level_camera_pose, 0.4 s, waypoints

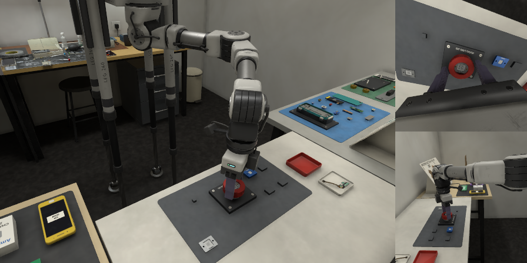R 110 446 455, 1 100 1, 43 -1 90, 63. Camera 487, 2 54 84, 100 -4 0
R528611364501600501543499590063

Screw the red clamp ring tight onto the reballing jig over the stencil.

R528611364501600501456499590063
